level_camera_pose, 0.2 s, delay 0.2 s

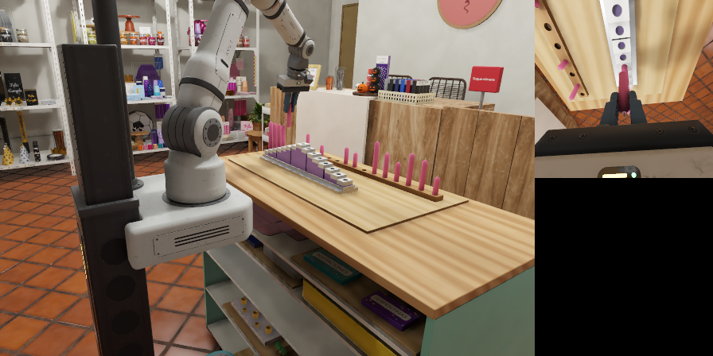R 81 181 1378, -15 95 26, -87 0 -50, 15. Base. Camera 409, 0 31 95, 100 -1 0
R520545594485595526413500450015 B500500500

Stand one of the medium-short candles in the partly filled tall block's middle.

R520562594485595526414501448009
